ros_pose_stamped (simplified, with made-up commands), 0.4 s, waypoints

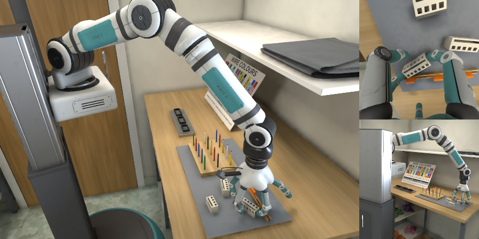R 441 -505 36, 0 0 -100, 97 25 0, 158, tips 0 -48 145, 38 -12 147, 68 94 130, -68 94 130, -39 -12 147. Base. Camera 23 -912 630, 37 80 -48, 90 -44 -4
pose: {position: {x: 0.4409, y: -0.5049, z: 0.0357}, orientation: {x: -0.614, y: -0.789, z: 0.000, w: 0.000}}
gripper: {position: 0.1581}
thumb: {thumb_x: 0.0000, thumb_y: -0.0477, thumb_z: 0.1450}
index: {index_x: 0.0385, index_y: -0.0121, index_z: 0.1471}
middle: {middle_x: 0.0681, middle_y: 0.0939, middle_z: 0.1301}
ring: {ring_x: -0.0681, ring_y: 0.0939, ring_z: 0.1301}
little: {little_x: -0.0386, little_y: -0.0122, little_z: 0.1471}
base: {forward: 0.0000, left: 0.0000, turn_left: 0.000}

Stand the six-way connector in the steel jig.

pose: {position: {x: 0.4409, y: -0.5049, z: 0.0437}, orientation: {x: -0.614, y: -0.789, z: 0.000, w: 0.000}}
gripper: {position: 0.1575}
thumb: {thumb_x: 0.0000, thumb_y: -0.0487, thumb_z: 0.1460}
index: {index_x: 0.0301, index_y: -0.0114, index_z: 0.1451}
middle: {middle_x: 0.0689, middle_y: 0.0951, middle_z: 0.1289}
ring: {ring_x: -0.0688, ring_y: 0.0951, ring_z: 0.1289}
little: {little_x: -0.0301, little_y: -0.0116, little_z: 0.1451}
base: {forward: 0.0005, left: -0.0006, turn_left: 0.000}
